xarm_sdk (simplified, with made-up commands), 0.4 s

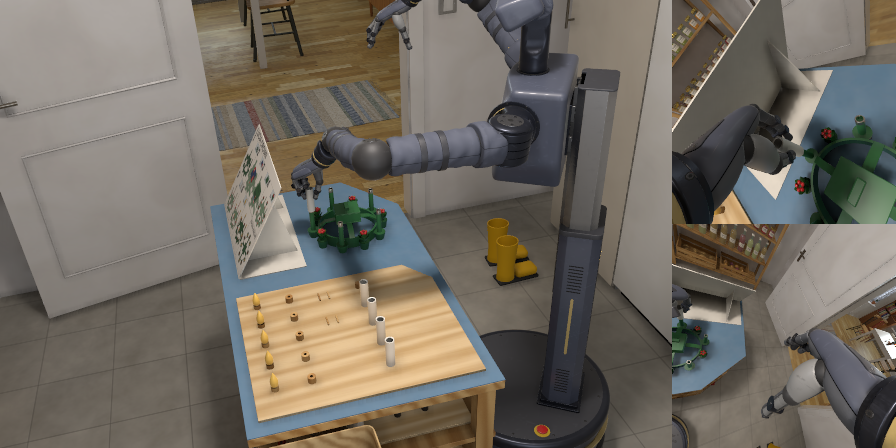R 481 -167 480, 0 0 -100, 100 0 0, 96, tips 15 -12 123, 21 106 124, 4 106 125, -13 107 122, -28 104 102. L 629 164 143, 0 0 -100, -100 5 0, 14, tips 16 -32 124, 23 -60 125, 7 -61 125, -10 -43 56, -22 -42 51. Base. Camera -154 1746 1161, 35 -77 -54, -93 -36 -8
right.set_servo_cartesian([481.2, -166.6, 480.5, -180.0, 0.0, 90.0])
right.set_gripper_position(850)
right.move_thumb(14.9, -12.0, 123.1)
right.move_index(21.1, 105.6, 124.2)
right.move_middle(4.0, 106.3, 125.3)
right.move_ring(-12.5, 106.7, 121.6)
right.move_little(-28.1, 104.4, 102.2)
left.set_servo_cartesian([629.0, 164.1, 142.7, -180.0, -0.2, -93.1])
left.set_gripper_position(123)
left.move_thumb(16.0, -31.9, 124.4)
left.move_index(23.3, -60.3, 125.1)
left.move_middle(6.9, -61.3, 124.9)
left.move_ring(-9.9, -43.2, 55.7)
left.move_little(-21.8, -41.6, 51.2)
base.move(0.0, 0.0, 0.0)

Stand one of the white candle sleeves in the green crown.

left.set_servo_cartesian([629.2, 164.1, 123.1, -180.0, -0.2, -93.1])
left.set_gripper_position(4)
left.move_thumb(16.3, -46.4, 119.7)
left.move_index(22.8, -55.9, 123.9)
left.move_middle(6.3, -52.5, 121.2)
left.move_ring(-10.1, -43.5, 55.4)
left.move_little(-21.4, -41.6, 51.3)
base.move(-0.2, 0.0, 0.0)
